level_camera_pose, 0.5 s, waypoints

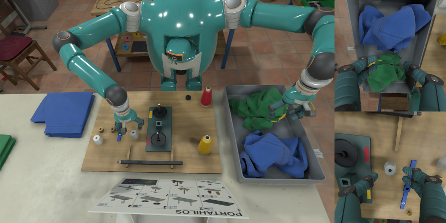R -208 716 397, -1 100 -1, -99 -1 -12, 54, tips 0 -36 145, 12 35 147, -12 35 146. L 392 584 364, 0 100 0, -100 0 3, 58, tips 0 38 145, 12 -37 147, -12 -37 147. Base. Camera 1622, -5 83 56, 100 6 0
R448679349499600499401499488054t500500500i500500500m500500500 L598646341500600500400500503058t500500500i500500500m500500500 B500500500

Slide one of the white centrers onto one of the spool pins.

R449689350499600498401499488054
